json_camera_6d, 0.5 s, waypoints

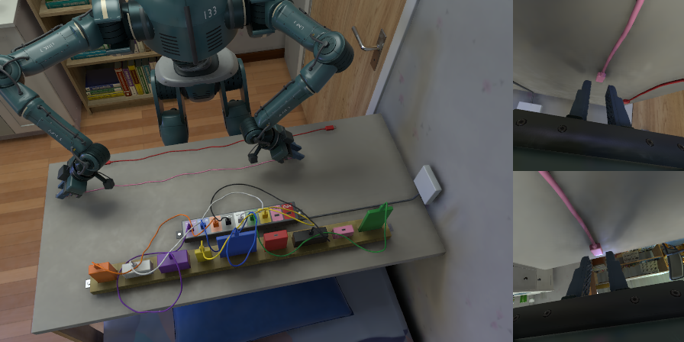R -582 59 1173, -70 46 54, 14 83 -53, 23. L 133 -59 1247, 70 26 67, -19 -83 52, 23. Base. Camera 1052, 0 -53 -85
{"right": {"position": [-0.582, 0.059, 1.173], "rotation": [0.701, 0.296, 0.649, 0.140, 0.835, -0.532], "gripper": 0.023}, "left": {"position": [0.133, -0.059, 1.247], "rotation": [-0.692, 0.491, 0.529, -0.190, -0.831, 0.523], "gripper": 0.023}, "base": [0.000, 0.000, 0.000]}

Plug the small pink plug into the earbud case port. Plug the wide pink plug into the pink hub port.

{"right": {"position": [-0.582, 0.066, 1.184], "rotation": [0.700, 0.294, 0.650, 0.144, 0.834, -0.533], "gripper": 0.023}, "left": {"position": [0.133, -0.052, 1.257], "rotation": [-0.693, 0.491, 0.528, -0.190, -0.830, 0.524], "gripper": 0.023}, "base": [0.000, 0.000, 0.000]}
